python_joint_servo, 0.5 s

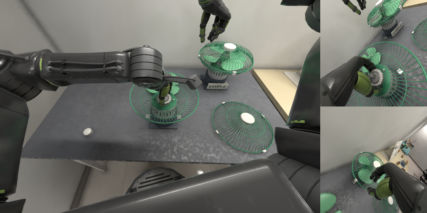R joints 129 32 -120 76 -92 107 -69, 544 -316 271, 1 0 -100, 17 -99 1, 23, tips 15 28 125, 24 66 126, 6 65 125, -10 41 66, -21 39 59. L joints 98 10 -85 114 64 -83 76, 381 -99 142, -1 1 -100, -87 50 1, 48, tips 18 -14 125, 24 -77 125, 5 -76 125, -9 -41 58, -21 -40 52. Torso joints 280. Base. Camera 94 -18 480, 58 -13 -80, -22 -98 0
right.servo_j([2.255, 0.557, -2.092, 1.329, -1.603, 1.869, -1.212])
right.gripper.move(0.023)
right.move_thumb(0.015, 0.028, 0.125)
right.move_index(0.024, 0.066, 0.126)
right.move_middle(0.006, 0.065, 0.125)
right.move_ring(-0.010, 0.041, 0.066)
right.move_little(-0.021, 0.039, 0.059)
left.servo_j([1.706, 0.171, -1.484, 1.991, 1.118, -1.455, 1.329])
left.gripper.move(0.048)
left.move_thumb(0.018, -0.014, 0.125)
left.move_index(0.024, -0.077, 0.125)
left.move_middle(0.005, -0.076, 0.125)
left.move_ring(-0.009, -0.041, 0.058)
left.move_little(-0.021, -0.040, 0.052)
torso.move(0.280)
base.move(0.000, 0.000, 0.000)

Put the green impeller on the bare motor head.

right.servo_j([2.254, 0.555, -2.092, 1.328, -1.603, 1.869, -1.212])
right.gripper.move(0.071)
right.move_thumb(0.015, -0.012, 0.123)
right.move_index(0.016, 0.105, 0.124)
right.move_middle(0.006, 0.044, 0.079)
left.servo_j([1.704, 0.175, -1.483, 1.992, 1.117, -1.450, 1.321])
left.gripper.move(0.033)
left.move_thumb(0.014, -0.050, 0.115)
left.move_index(0.022, -0.058, 0.121)
left.move_middle(0.006, -0.060, 0.120)
left.move_ring(-0.011, -0.042, 0.056)
left.move_little(-0.021, -0.041, 0.051)
